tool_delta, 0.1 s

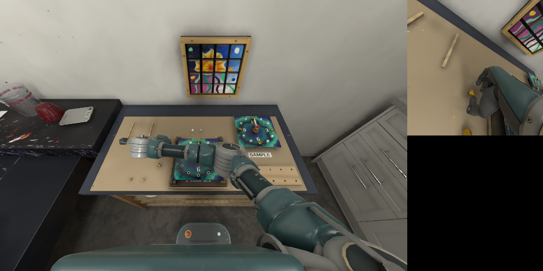R -217 625 361, -1 100 -1, 26 1 97, 19, tips 17 23 106, 17 70 107, 6 43 74, -10 40 66, -22 39 60. Base. Head 0 54. Camera 1453, 0 81 59, 100 0 0

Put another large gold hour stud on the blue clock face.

R500500500499500497499t500501500i500500500m500500500r500500500l500500500 B500500500
